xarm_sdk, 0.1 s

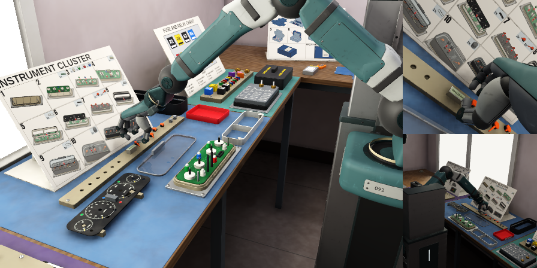R 102 -671 36, 4 -6 -100, -2 -100 6, 10, tips 18 29 106, 18 65 107, 6 44 74. Base. Camera 882 -98 514, -82 -38 -43, -41 91 -1
arm.set_servo_cartesian([101.5, -670.8, 36.3, 176.3, -2.5, -0.8])
arm.set_gripper_position(93)
arm.move_thumb(18.0, 29.0, 106.0)
arm.move_index(17.9, 65.4, 107.4)
arm.move_middle(6.2, 43.6, 74.0)
base.move(0.0, 0.0, 0.0)

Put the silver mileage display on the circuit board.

arm.set_servo_cartesian([101.5, -670.7, 35.6, 176.0, -2.4, -1.0])
arm.set_gripper_position(92)
arm.move_thumb(18.0, 28.8, 106.0)
arm.move_middle(6.2, 43.6, 74.1)
